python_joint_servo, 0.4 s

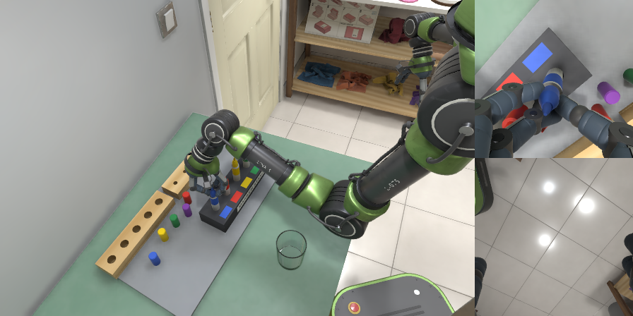R joints -3 55 20 2 -115 3, 658 -189 82, 0 0 -100, 100 0 0, 126, tips 0 -75 146, 12 74 147, -12 74 147. L joints 46 11 102 -25 -87 -144, 376 590 132, -6 -6 -100, 3 100 -7, 0, tips 0 8 143, 12 -17 145, -12 2 142. Torso joints 675. Base. Camera -204 572 935, 64 -8 -76, -20 -98 -8
right.servo_j([-0.053, 0.960, 0.343, 0.037, -2.001, 0.056])
right.gripper.move(0.126)
right.move_thumb(0.000, -0.075, 0.146)
right.move_index(0.012, 0.074, 0.147)
right.move_middle(-0.012, 0.074, 0.147)
left.servo_j([0.800, 0.196, 1.781, -0.444, -1.516, -2.508])
left.gripper.move(0.000)
left.move_thumb(0.000, 0.008, 0.143)
left.move_index(0.012, -0.017, 0.145)
left.move_middle(-0.012, 0.002, 0.142)
torso.move(0.675)
base.move(0.000, 0.000, 0.000)

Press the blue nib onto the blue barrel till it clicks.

right.servo_j([-0.055, 0.976, 0.316, 0.037, -1.990, 0.058])
left.servo_j([0.800, 0.192, 1.775, -0.443, -1.513, -2.506])
left.move_thumb(0.000, -0.001, 0.139)
left.move_index(0.012, -0.005, 0.142)
left.move_middle(-0.012, 0.000, 0.142)
torso.move(0.674)
